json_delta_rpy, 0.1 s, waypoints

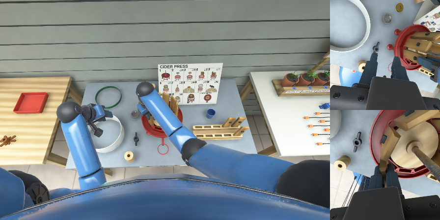R 492 69 254, 0 0 -100, 59 -81 0, 11. L 442 262 349, 37 -22 -90, 28 -90 33, 30. Base. Camera 95 -2 1029, 48 -2 -88, -3 -100 0

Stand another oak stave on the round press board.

{"right": {"position": {"x": 0.2, "y": -0.2, "z": 0.5}, "rotation": {"roll": -0.2, "pitch": -0.1, "yaw": 0.0}, "grip": 0.32}, "left": {"position": {"x": 0.4, "y": -0.4, "z": 0.1}, "rotation": {"roll": 0.4, "pitch": -0.4, "yaw": -0.6}}}
